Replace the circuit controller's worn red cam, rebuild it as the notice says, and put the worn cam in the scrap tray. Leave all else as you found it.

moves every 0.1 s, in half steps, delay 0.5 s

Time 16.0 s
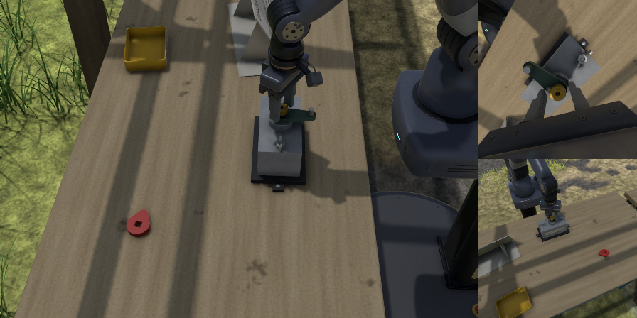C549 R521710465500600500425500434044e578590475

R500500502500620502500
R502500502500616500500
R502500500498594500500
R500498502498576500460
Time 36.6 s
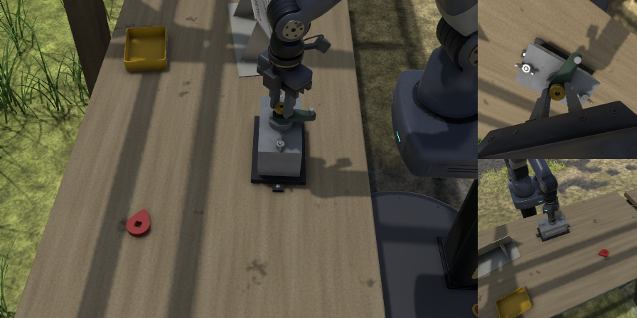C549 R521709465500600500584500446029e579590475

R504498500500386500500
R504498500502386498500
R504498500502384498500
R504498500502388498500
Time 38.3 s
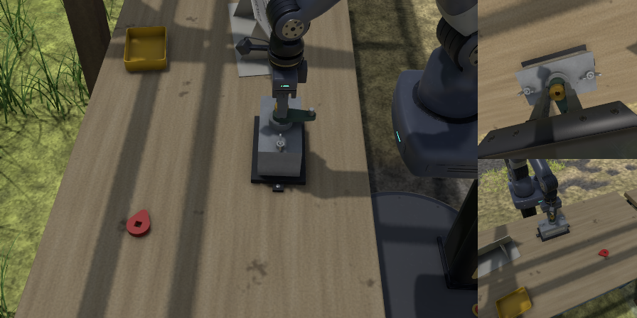C549 R521707465501600500504499600029e580590475

R527536431498602500500
R527540429498608500500
R527542429498608500500
R528544427498612500500
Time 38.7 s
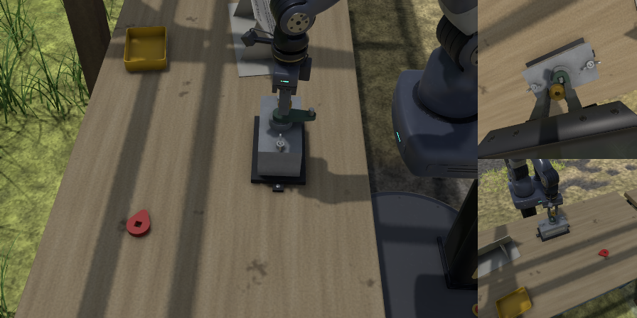C549 R523705457500600500540500592029e583589473

R529546429498610500500
R529550431498606500500
R524560441498590500500
R519570452498574500500
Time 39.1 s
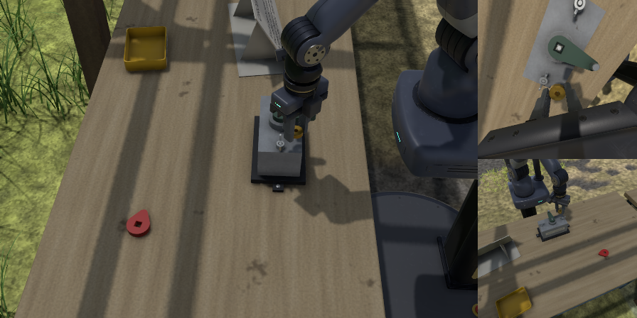C549 R528712444500600500589500546029e580591465

R513574468498550500500
R504566485498524500500
R502546498498510500500
R502524502
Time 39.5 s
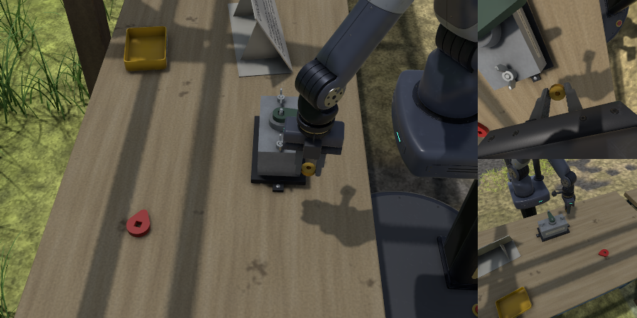C549 R534723428500600501595500468029e575597454

R502510502
hold
hold
R502500502500500500515
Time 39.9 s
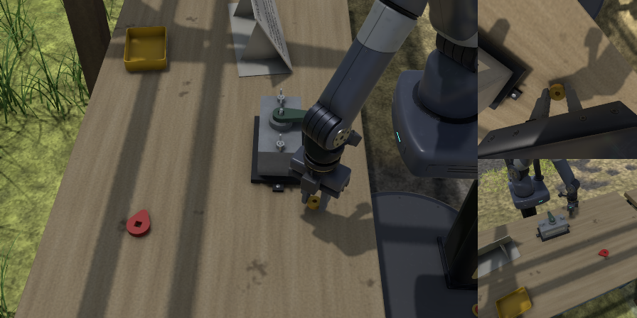C549 R536739422500600500580500440029e567605445

R502496502
R500480502
R500460504
R501440508500504500500
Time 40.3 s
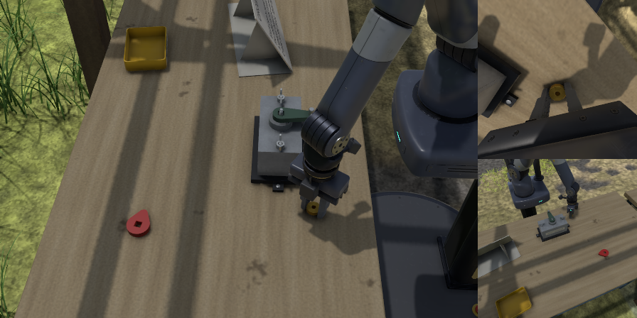C549 R536741422500600500580500440029e566606445

R497426514500508500500
R491420527500516500500
R485422544500528500508
R478430563500542500500
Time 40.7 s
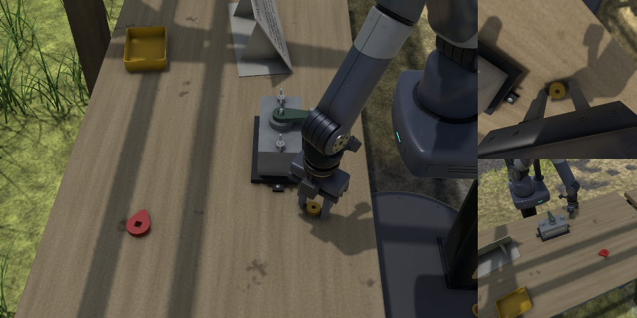C549 R537735422500600500580500439044e569603447

R472436579500552500500
R468448592500560500500
R464456600500566500500
R466466598500564500500
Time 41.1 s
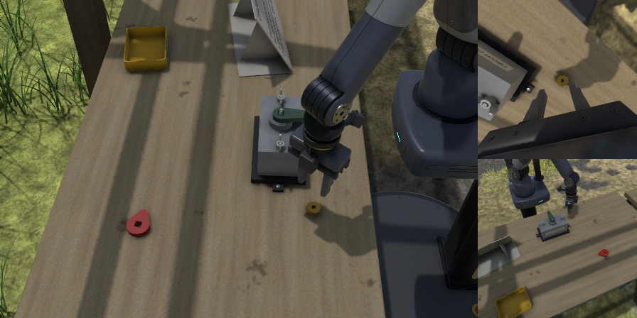C549 R534720428500600500571500430044e578594457

R468472594500560500500
R472488579502552500500
R480506558502540500500
R489530531502520500500
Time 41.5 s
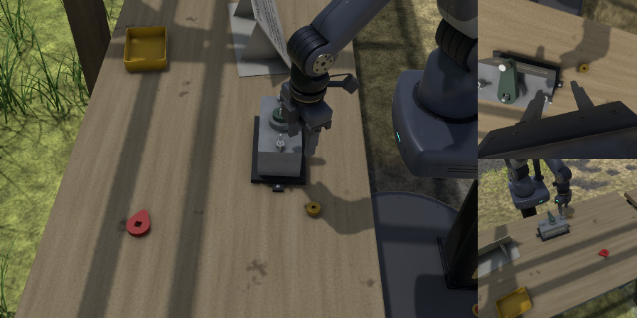C549 R527708447500600500534500406052e583589469

R497544512500506502500
R500538502
R500522500
R500510500500500500500
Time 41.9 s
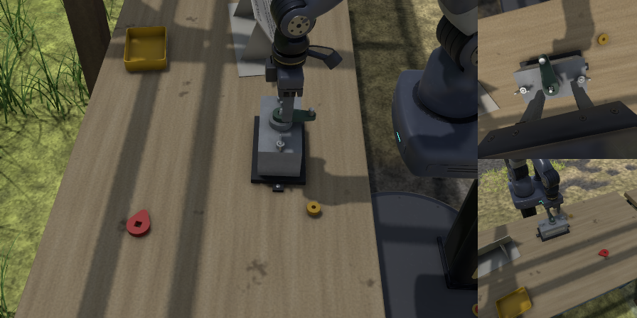C549 R521705463500600500496500400052e582589475

hold
hold
hold
hold
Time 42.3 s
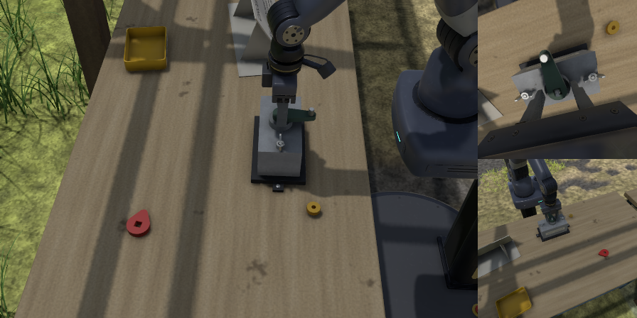C549 R521713465500600500493500400052e576591475

R502498502
hold
R502498502
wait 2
R502500502500500500460
R502500502500500500460
R502498502500500500460
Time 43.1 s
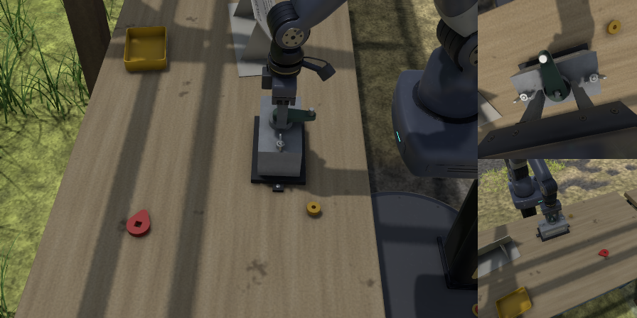C549 R521713465500600500493500400052e576591475

R500498500500500500462
hold
hold
R502496502
R502482502
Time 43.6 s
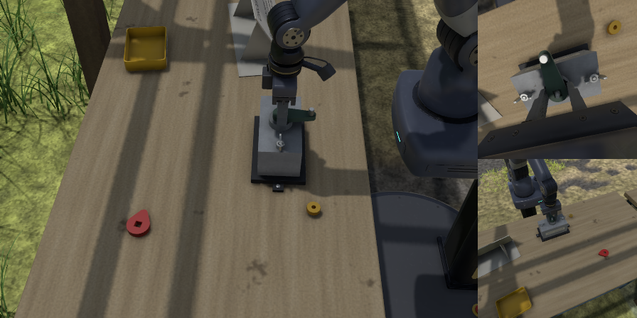C549 R521713465500600500493500400036e576591475

R502466500
R500454498
R497450492
R488466467
R476490440
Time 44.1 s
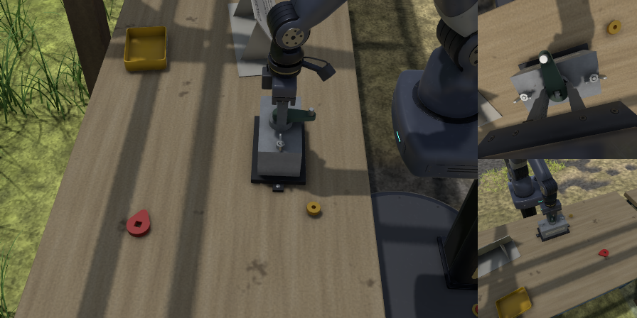C549 R521713465500600500493500400035e577591475

R467508419
R462520409
R462528405
R462534405
